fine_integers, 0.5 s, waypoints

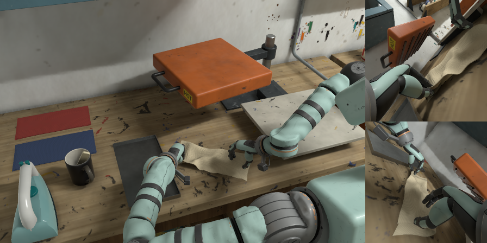R 436 136 44, 18 9 -98, 87 45 20, 36, tips 13 15 105, 18 64 105, 3 64 105. L 536 300 18, 41 -29 -87, -71 50 -50, 0, tips 12 -32 105, 17 -42 105, 4 -40 106. Camera -271 556 832, 75 -24 -61, -32 -95 -1
43598,13620,4381,15696,25888,2578,3605,1257,1505,10487,1811,6360,10511,342,6381,10544,53605,30007,1758,-13049,25083,-6683,0,1233,-3176,10539,1712,-4195,10511,377,-4048,10595

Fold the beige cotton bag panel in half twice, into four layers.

43938,15494,1866,15274,26220,2464,3569,1262,1507,10492,1815,6366,10508,344,6395,10566,53592,30013,1482,-13057,25088,-6668,0,1363,-4455,10113,1657,-3374,10159,403,-3574,10360
